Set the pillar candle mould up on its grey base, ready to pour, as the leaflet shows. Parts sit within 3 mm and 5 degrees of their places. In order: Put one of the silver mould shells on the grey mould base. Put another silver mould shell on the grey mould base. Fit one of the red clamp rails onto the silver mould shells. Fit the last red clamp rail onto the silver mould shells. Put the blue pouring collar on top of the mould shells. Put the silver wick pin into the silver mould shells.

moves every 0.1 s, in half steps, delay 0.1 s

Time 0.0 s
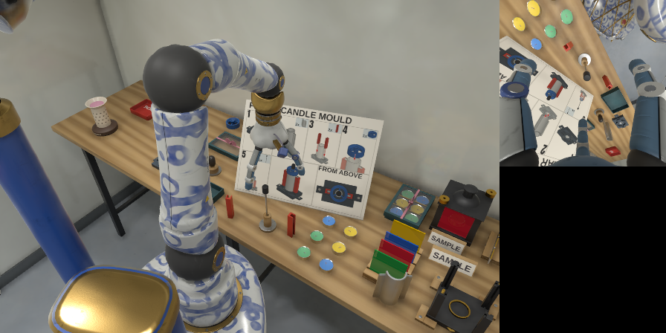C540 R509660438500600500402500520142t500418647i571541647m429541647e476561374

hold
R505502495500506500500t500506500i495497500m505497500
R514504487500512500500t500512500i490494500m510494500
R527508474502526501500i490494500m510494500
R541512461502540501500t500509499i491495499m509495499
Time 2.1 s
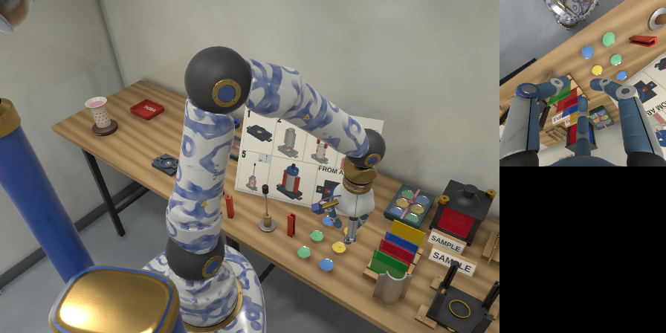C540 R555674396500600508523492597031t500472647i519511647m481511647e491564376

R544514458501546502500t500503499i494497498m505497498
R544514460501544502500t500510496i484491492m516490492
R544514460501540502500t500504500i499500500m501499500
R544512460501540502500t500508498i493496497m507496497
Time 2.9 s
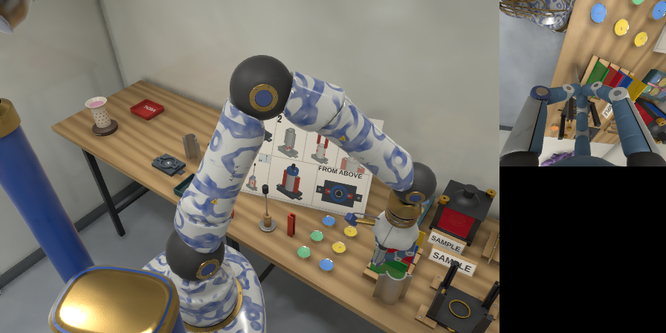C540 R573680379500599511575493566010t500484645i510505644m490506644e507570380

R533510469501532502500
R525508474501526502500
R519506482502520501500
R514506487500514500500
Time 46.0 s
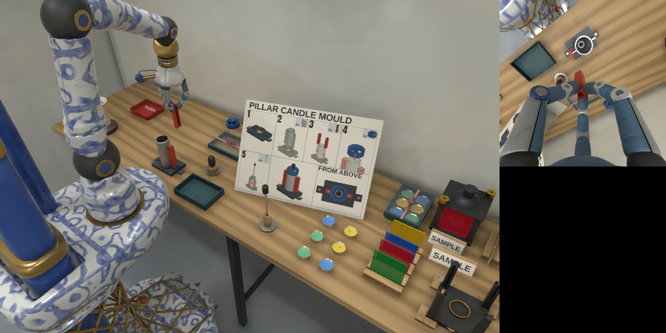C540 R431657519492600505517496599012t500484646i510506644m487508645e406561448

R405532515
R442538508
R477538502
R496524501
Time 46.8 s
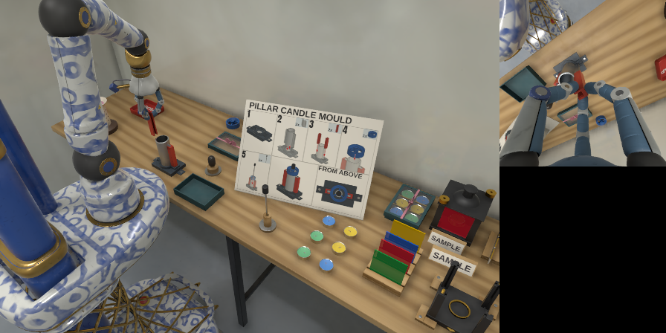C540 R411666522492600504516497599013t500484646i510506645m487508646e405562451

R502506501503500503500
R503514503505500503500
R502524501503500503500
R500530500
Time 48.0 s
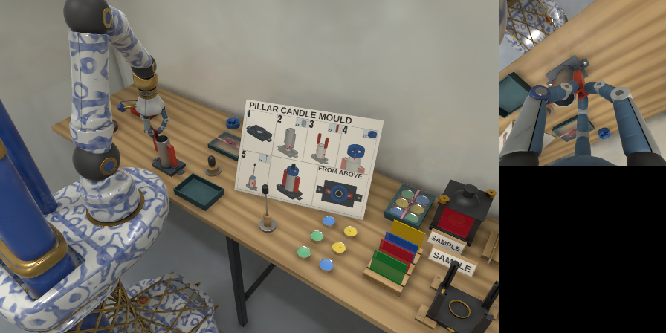C540 R412687522490599506515495599013t500484646i510506645m487507645e415566463

R500532500i497498499e521512524
R500524500
R500512500i497498498
hold
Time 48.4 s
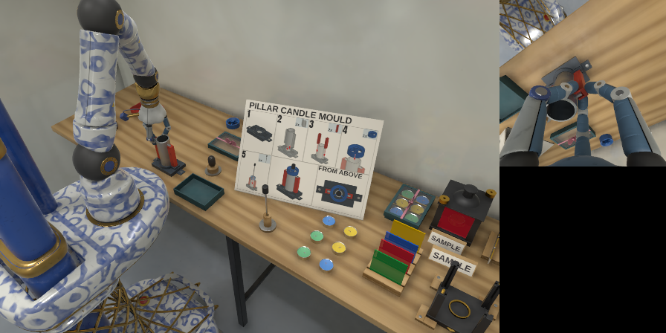C540 R412693522491599506515495599013t500484646i511506645m487507645e418568467

Rt500511495i495497497m510490493
Rt500509495i497498498m508491494
Rt500508497m507492496
Rt500502499i499499500m502497499
Rt500499500i501500500m499500500
Rt500499500i501501500m499501500
R502500501t500498500i502501500m498501500
Rt500498500i502502500m498501500
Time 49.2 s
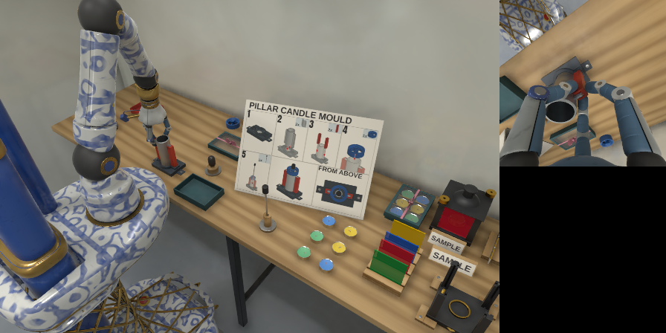C540 R412693522491599506515495599016t500482646i512506645m486509646e418568467

Rt500497500i503502500m497501500
Rm498501500
hold
R500496500t500498500i504502501m497501500
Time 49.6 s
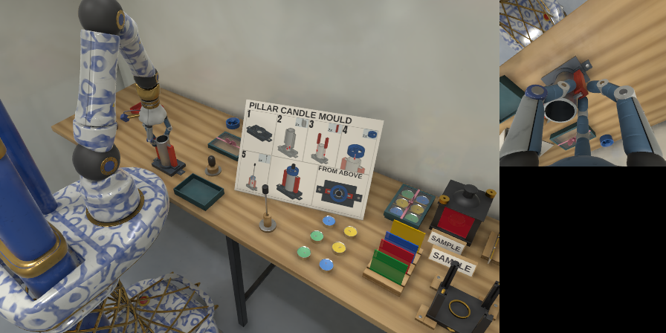C540 R412693522491599506515495599022t500479646i515508645m483510646e418568467

R498484499t500492500i510505501m492504500
R498466499t500486500i514508501m487507500
R500444500t500482501i517510501m484509501
R505428503i514509501m487508501
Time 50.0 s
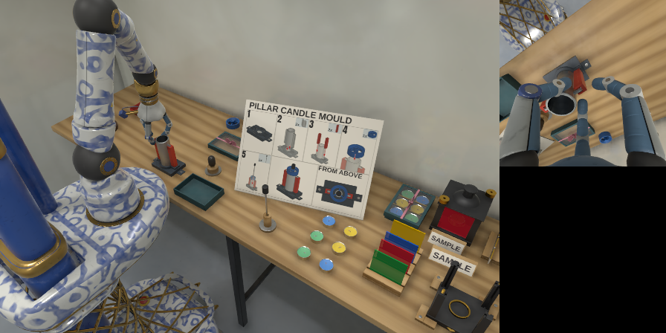C540 R412686522491599507515495599048t500466646i527515646m472516646e415565462

R521430516498502499500t500492500
R541444533m496503500
R564470556497504497500i502501500
R581494569497506497500
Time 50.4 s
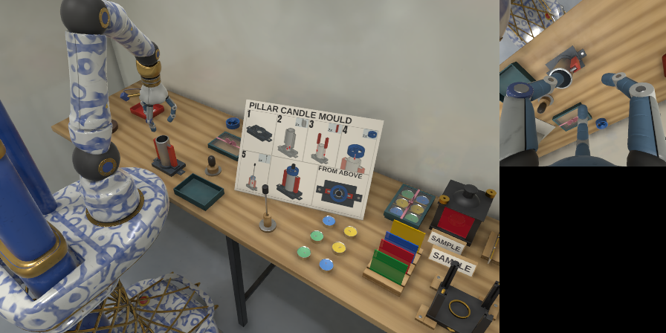C540 R420675529492600505517496598067t500458646i536521647m464521647e415565460

R588508575497506497500
R589512577497506495500
R588518577499506496500
R588524575499506496500
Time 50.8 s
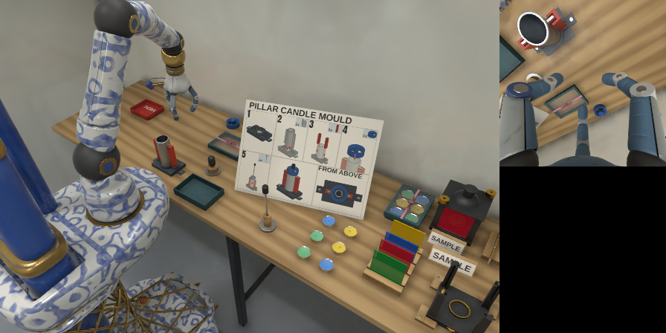C540 R438677545494600503521499598067t500458646i536521647m464521647e427574474

R587530572499506496500
R585536572500506494500
R583542571500506494500
R583546571499504496500
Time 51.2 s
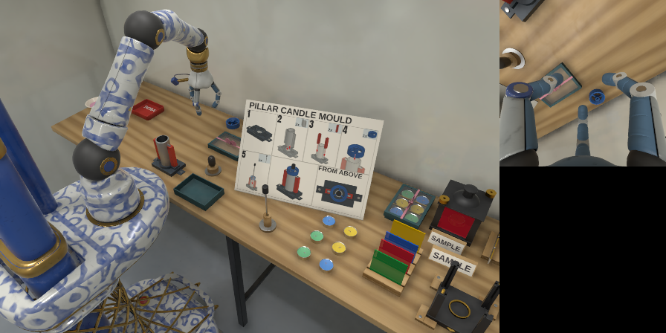C540 R456684559497600501525500597067t500458646i536521647m464521647e436588488

R583550571499504496500
R581552569500506494500
R569560559
R552566547501504496500
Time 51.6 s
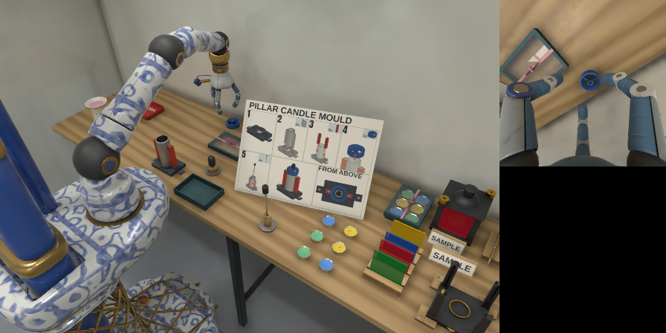C540 R472694573499600499528501596067t500458646i536521647m464521647e443611501

R532558527
R513542512
R503524505
hold
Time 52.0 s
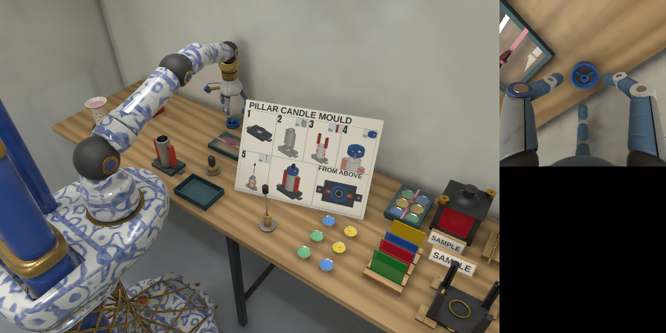C540 R477704577500600499529501596067t500458646i536521647m464521647e444622505

hold
hold
R498508499
R496520501
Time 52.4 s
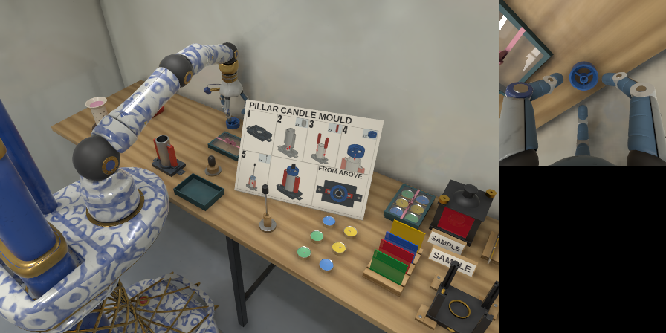C540 R477704577500600500529500596067t500458646i536521647m464521647e444622505

R494536500501502498500
R496542501
R498538499
R500530500
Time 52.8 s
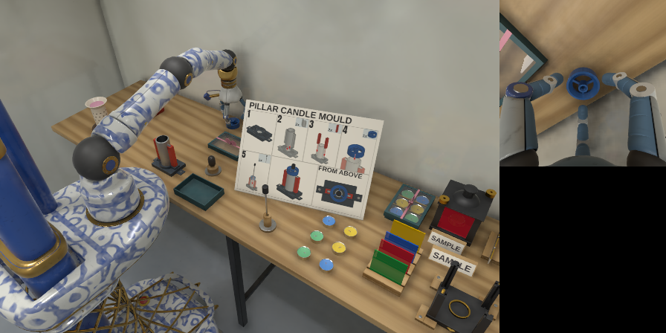C540 R476711577501600500530500595067t500458646i536521647m464521647e443624506

R500514500
hold
hold
Rt500503500i497498500m502498500
Rt500505500i496497500m504497500
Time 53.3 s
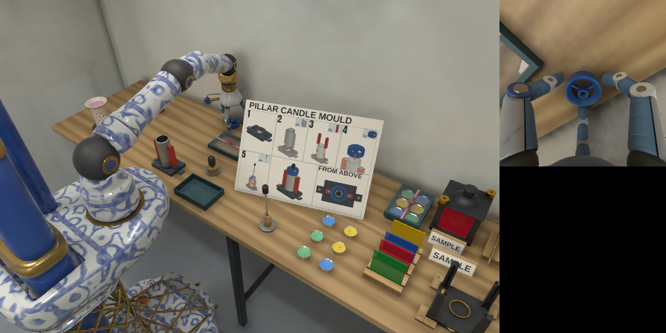C540 R476714577501600500530500595067t500458646i536521647m464521647e444626507

Ri496497500
Rt500505500i495497500m505498500
Rt500505500i495498500m505498500
Rt500505500i495498500m505498500
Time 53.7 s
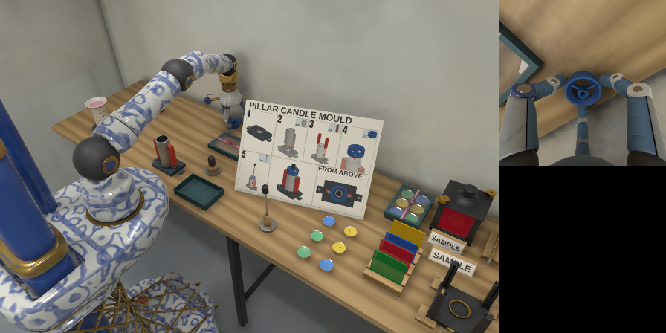C540 R476714577501600500530500595056t500464646i531518647m468518647e444626507

Rt500501500i499500500m501499500
Rt500504499i494496498m506496498
Rt500508498i488493496m511493496
Rt500511496i485491494m515491494
R500496500m514492495
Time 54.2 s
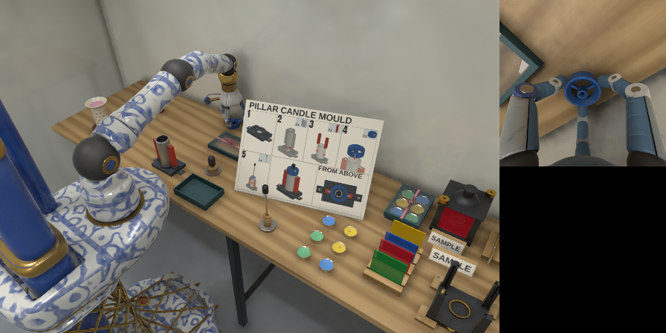C540 R476714577501600500530500595052t500466647i529517647m470517646e444626507

R500480500i486492495
R500462500
R501454498t500510497
R501454498
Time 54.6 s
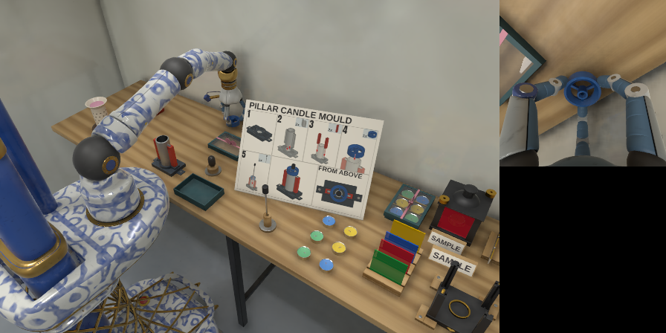C540 R476710577501600500530500595051t500466646i529516646m470517646e443624506

R500470500
hold
hold
hold
